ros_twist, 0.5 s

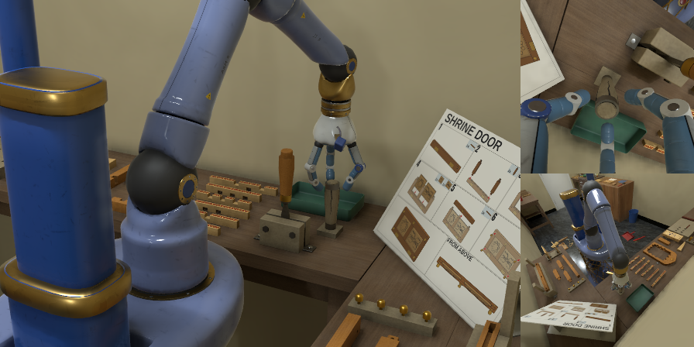R 514 -97 120, 0 0 -100, 0 100 0, 49, tips 0 -32 146, 28 16 147, -28 17 146. Base. Camera -808 -655 723, 81 45 -38, 49 -87 1

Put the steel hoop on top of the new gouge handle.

twist: {linear: {x: 0.000, y: 0.000, z: -0.001}, angular: {x: 0.00, y: 0.00, z: 0.00}}
gripper: {position: 0.039}
thumb: {thumb_x: 0.000, thumb_y: 0.008, thumb_z: 0.000}
index: {index_x: -0.010, index_y: -0.007, index_z: 0.001}
middle: {middle_x: 0.008, middle_y: -0.004, middle_z: 0.000}
cmd_vel: {linear: {x: 0.000, y: 0.000}, angular: {z: 0.000}}
